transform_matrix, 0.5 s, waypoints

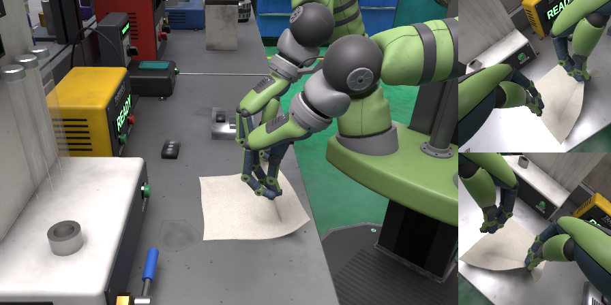R 572 -152 93, -5 11 -99, 86 -50 -10, 0, tips 15 33 146, 23 41 144, 6 44 144. L 651 -62 95, -11 3 -99, -58 81 10, 0, tips 15 -39 145, 24 -47 145, 5 -47 145. Camera 1117 272 503, -62 -59 -51, -70 72 2
right matrix: 0.509 0.859 -0.049 0.572 0.858 -0.502 0.110 -0.152 0.070 -0.098 -0.993 0.093; gripper: 0.000; thumb: 0.015 0.033 0.146; index: 0.023 0.041 0.144; middle: 0.006 0.044 0.144
left matrix: -0.806 -0.581 -0.114 0.651 -0.588 0.808 0.035 -0.062 0.072 0.095 -0.993 0.095; gripper: 0.000; thumb: 0.015 -0.039 0.145; index: 0.024 -0.047 0.145; middle: 0.005 -0.047 0.145

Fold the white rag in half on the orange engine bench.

right matrix: 0.501 0.864 -0.044 0.559 0.863 -0.495 0.106 -0.151 0.069 -0.091 -0.993 0.083; thumb: 0.016 0.047 0.145; index: 0.020 0.034 0.141; middle: 0.006 0.039 0.142
left matrix: -0.806 -0.581 -0.114 0.641 -0.588 0.808 0.035 -0.056 0.072 0.095 -0.993 0.089; gripper: 0.015; thumb: 0.014 -0.018 0.145; index: 0.026 -0.061 0.145; middle: 0.005 -0.058 0.145
